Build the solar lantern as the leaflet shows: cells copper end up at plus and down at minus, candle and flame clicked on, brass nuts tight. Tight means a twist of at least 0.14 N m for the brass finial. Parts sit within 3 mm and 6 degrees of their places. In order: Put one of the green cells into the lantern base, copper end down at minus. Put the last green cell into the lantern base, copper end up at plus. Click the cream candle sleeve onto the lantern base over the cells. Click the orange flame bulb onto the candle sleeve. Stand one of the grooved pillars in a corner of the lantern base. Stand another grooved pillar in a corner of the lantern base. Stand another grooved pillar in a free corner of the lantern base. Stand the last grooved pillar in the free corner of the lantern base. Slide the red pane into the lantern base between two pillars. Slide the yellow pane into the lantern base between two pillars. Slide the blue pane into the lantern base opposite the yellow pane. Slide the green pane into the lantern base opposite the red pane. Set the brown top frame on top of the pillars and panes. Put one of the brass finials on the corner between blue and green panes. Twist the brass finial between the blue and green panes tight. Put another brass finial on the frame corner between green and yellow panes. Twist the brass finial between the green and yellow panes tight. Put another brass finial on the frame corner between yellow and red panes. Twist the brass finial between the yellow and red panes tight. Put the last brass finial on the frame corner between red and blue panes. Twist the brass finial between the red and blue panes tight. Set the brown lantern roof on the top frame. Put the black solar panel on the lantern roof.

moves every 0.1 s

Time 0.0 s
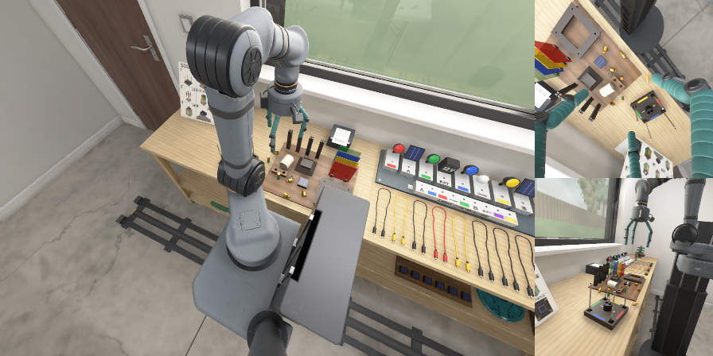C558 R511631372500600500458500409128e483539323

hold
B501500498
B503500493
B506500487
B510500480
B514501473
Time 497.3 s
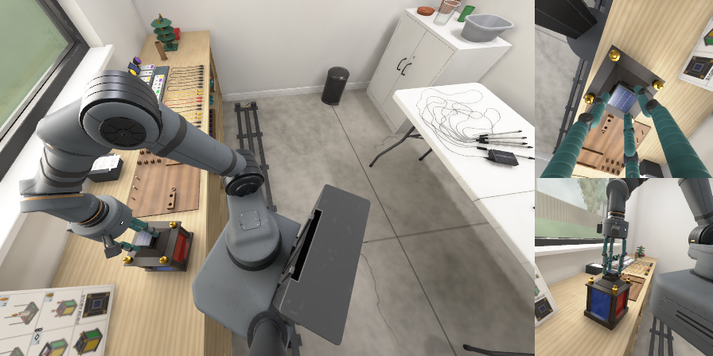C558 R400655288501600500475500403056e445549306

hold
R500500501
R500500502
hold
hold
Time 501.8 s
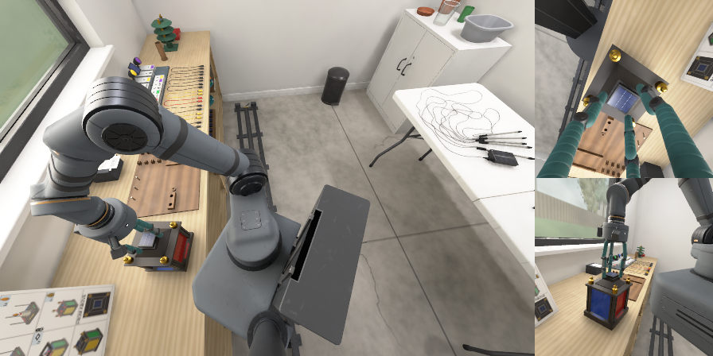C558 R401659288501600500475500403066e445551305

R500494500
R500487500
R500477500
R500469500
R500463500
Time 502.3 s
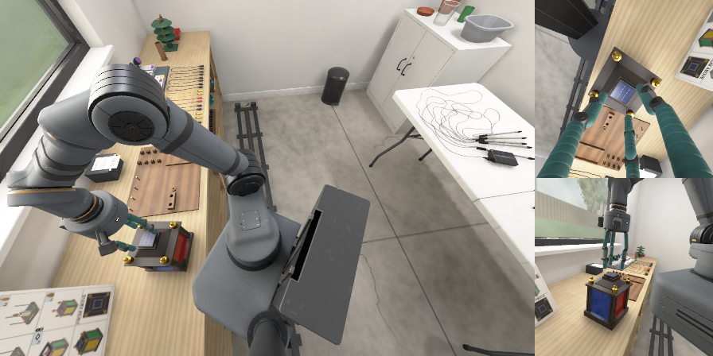C558 R401647288500600500475500403066e449547307

R500462500
R500463499
R500466500
R500474500
R500484500
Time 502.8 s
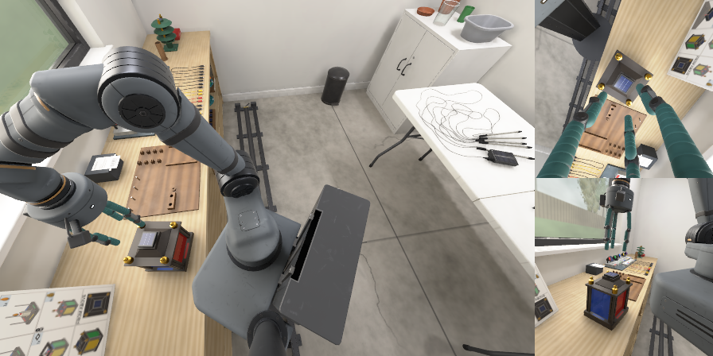C558 R401630288500600500475500403066e454543309

R500493500
hold
hold
hold
hold
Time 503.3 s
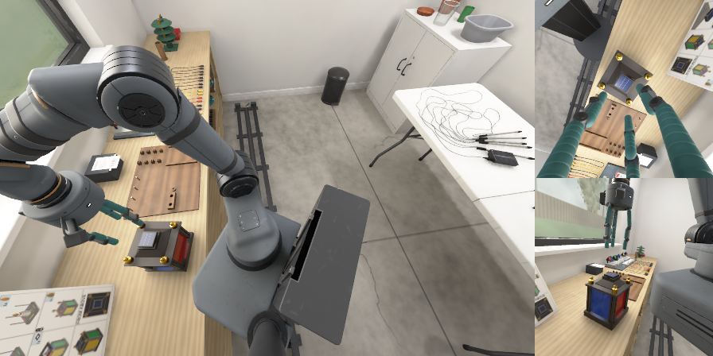C558 R401629288501600500475500403066e454543309

hold
hold
hold
hold
hold
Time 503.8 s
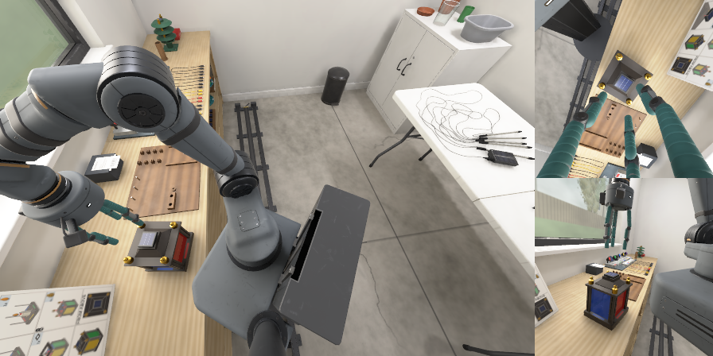C558 R401629288501600500475500403066e454543309

done
